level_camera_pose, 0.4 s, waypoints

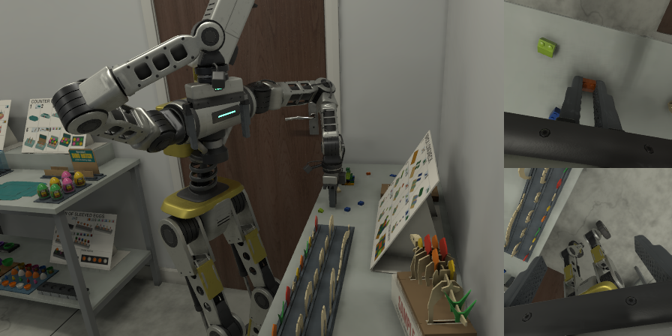R -91 232 847, 0 100 0, -90 0 -44, 110. L 226 637 1315, 0 100 0, 33 0 94, 15. Base. Camera 651, -3 34 94, 100 10 0
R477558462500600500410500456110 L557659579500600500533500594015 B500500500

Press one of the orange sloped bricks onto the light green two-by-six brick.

L557657580500600500535500594000
